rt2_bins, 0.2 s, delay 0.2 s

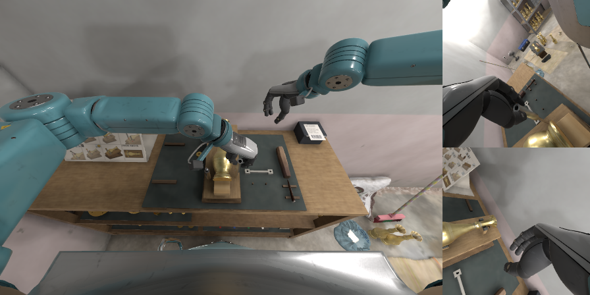R 495 -173 322, 1 0 -100, 91 41 1, 27, tips 15 26 125, 24 68 126, 6 68 125. L 356 -58 256, 18 -1 -98, 4 100 -1, 9, tips 15 -33 124, 24 -57 125, 6 -56 125. Base. Head 0 52. Camera 112 0 643, 61 0 -79, 0 -100 0

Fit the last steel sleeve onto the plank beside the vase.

0 128 128 128 128 128 128 183 128 128 128 128 128 128 128 128 128 130 128 114 128 126 128 255 128 128 128 128 128 128 128 128 128 128 128 128 128 128
